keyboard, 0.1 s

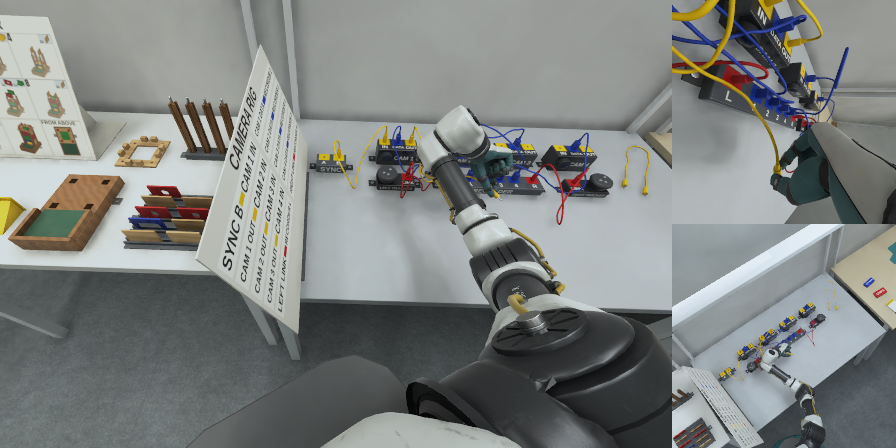R 409 527 515, 45 75 -49, 64 11 76, 1, tips 17 35 124, 16 57 126, 6 45 63, -10 43 57, -22 42 52. Base. Head -29 50. Camera 1402, 2 80 60, 100 -3 0

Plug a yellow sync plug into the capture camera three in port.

> a8 r17 w9 i1 q2 j5 x1 thumb 0 1 -1 index 0 -2 -1
